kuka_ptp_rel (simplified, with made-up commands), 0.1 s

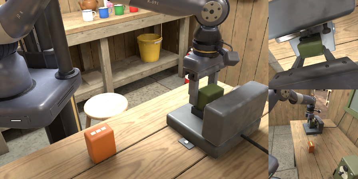R joints -86 63 41 0 76 40, 107 630 83, 0 0 -100, 72 -70 -1, 60. Torso joints 516. Camera 634 562 405, -85 -19 -50, -18 98 -6

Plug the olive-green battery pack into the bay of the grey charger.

GRIP(71.9)
